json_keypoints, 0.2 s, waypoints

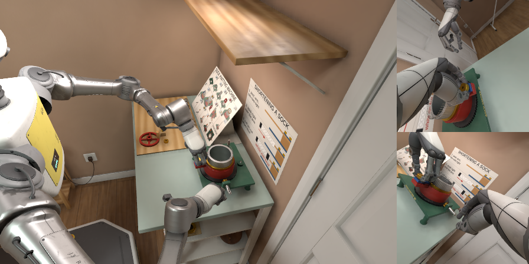R 607 -229 138, 39 16 -91, 84 34 42, 7, tips 17 39 135, 26 62 136, 7 62 135, -10 43 72. L 617 -26 146, 24 4 -97, -14 99 0, 17, tips 16 -37 133, 25 -71 134, 6 -70 134, -11 -43 67. Base. Camera 345 -651 898, 30 69 -66, 93 -37 4
{"right": {"points": [560.0, -248.1, 246.6, 595.7, -233.6, 132.2, 618.2, -224.5, 143.5], "thumb": [16.5, 38.7, 134.8], "index": [26.0, 61.8, 135.8], "middle": [6.8, 61.6, 135.0], "ring": [-10.3, 43.1, 71.6]}, "left": {"points": [588.4, -29.9, 262.1, 614.9, -7.1, 145.8, 620.0, -43.9, 145.7], "thumb": [16.5, -37.1, 132.6], "index": [24.8, -70.9, 134.3], "middle": [5.8, -70.0, 133.8], "ring": [-10.8, -43.4, 66.8]}, "base": [0.0, 0.0, 0.000]}

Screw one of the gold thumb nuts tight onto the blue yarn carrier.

{"right": {"points": [559.9, -248.0, 246.7, 595.8, -233.4, 132.4, 617.8, -224.5, 143.4], "thumb": [16.2, 38.9, 134.8], "middle": [6.8, 61.7, 135.1], "ring": [-10.3, 43.1, 71.7]}, "left": {"points": [589.0, -29.6, 262.3, 616.5, -14.2, 145.9, 619.5, -36.3, 145.8], "thumb": [19.5, -68.1, 119.1], "index": [23.1, -53.9, 129.4], "middle": [5.6, -56.0, 127.6], "ring": [-10.8, -43.6, 64.7]}, "base": [0.0, 0.1, 0.000]}
